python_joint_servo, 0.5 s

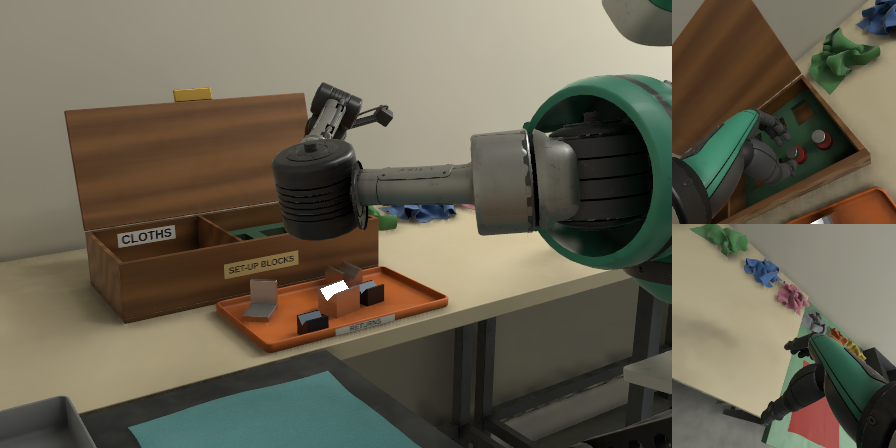R joints 34 120 -24 132 89 -43 39, 435 -347 135, 0 0 -100, 100 0 0, 96, tips 15 -12 123, 21 106 124, 4 106 125, -13 107 122, -28 104 102. L joints 90 49 -72 89 59 -72 42, 650 229 103, 0 0 -100, -100 -3 0, 30, tips 15 -24 124, 24 -69 125, 6 -70 125, -10 -40 66, -21 -39 60. Torso joints 200. Base. Camera -450 814 434, 84 -48 -27, -50 -87 -1
right.servo_j([0.585, 2.090, -0.410, 2.300, 1.556, -0.745, 0.688])
right.gripper.move(0.096)
right.move_thumb(0.015, -0.012, 0.123)
right.move_index(0.021, 0.106, 0.124)
right.move_middle(0.004, 0.106, 0.125)
right.move_ring(-0.013, 0.107, 0.122)
right.move_little(-0.028, 0.104, 0.102)
left.servo_j([1.568, 0.850, -1.253, 1.557, 1.023, -1.251, 0.740])
left.gripper.move(0.030)
left.move_thumb(0.015, -0.024, 0.124)
left.move_index(0.024, -0.069, 0.125)
left.move_middle(0.006, -0.070, 0.125)
left.move_ring(-0.010, -0.040, 0.066)
left.move_little(-0.021, -0.039, 0.060)
torso.move(0.200)
base.move(0.000, 0.000, 0.000)

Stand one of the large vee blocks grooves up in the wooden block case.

left.servo_j([1.597, 0.890, -1.193, 1.581, 1.147, -1.263, 0.544])
left.gripper.move(0.054)
left.move_thumb(0.015, -0.012, 0.124)
left.move_index(0.024, -0.081, 0.125)
left.move_middle(0.007, -0.082, 0.125)
left.move_little(-0.021, -0.039, 0.059)
